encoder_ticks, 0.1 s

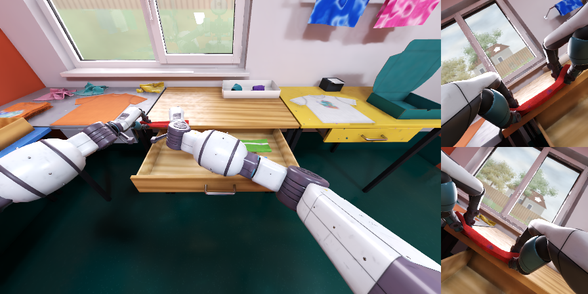R joints 95 8 -70 86 -15 -63 72, 923 218 799, 65 12 -75, 74 12 66, 0, tips 22 46 154, 31 65 155, 6 65 155. L joints 77 61 -46 98 15 -22 55, 919 385 800, 65 -10 -75, -74 13 -66, 0, tips 22 -45 154, 30 -64 155, 6 -65 154. Torso joints 266. Base. Head 0 42. Camera 266 0 1221, 74 0 -67, 0 -100 0
3125,2136,1250,3024,1881,1333,2871,0,22,46,154,31,65,155,6,65,155,2923,2743,1529,3159,2213,1802,2670,0,22,-45,154,30,-64,155,6,-65,154,266,0,0,2048,2049,2525

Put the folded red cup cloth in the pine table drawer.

3125,2154,1254,3082,1906,1290,2847,0,22,59,150,30,55,152,6,62,153,2917,2769,1532,3210,2226,1768,2680,0,22,-58,150,30,-54,152,6,-62,153,265,0,0,2048,2049,2525
